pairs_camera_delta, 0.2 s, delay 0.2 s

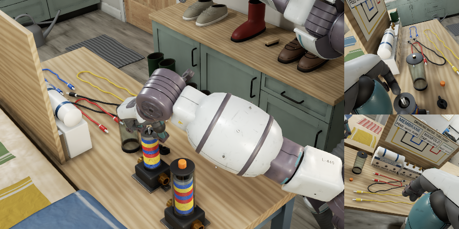R 100 -389 1404, 5 81 59, -95 21 -21, 119, tips 21 -14 152, 30 130 154, 6 130 155. L -64 51 1124, 20 64 75, 83 29 -47, 21, tips 24 -29 133, 25 -85 136, 9 -56 78. Camera 859, -5 -81 -59

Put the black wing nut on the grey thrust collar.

R: position x=+0 y=+0 z=+0 thumb thumb_x=+0 thumb_y=+0 thumb_z=+0 index index_x=+0 index_y=+0 index_z=+0 | L: position x=+7 y=-33 z=+9 rotation rx=-5.5 ry=-1.7 rz=+2.8 grip=+14 thumb thumb_x=-2 thumb_y=+10 thumb_z=+7 index index_x=-3 index_y=-10 index_z=+6 middle middle_x=+0 middle_y=+1 middle_z=+13
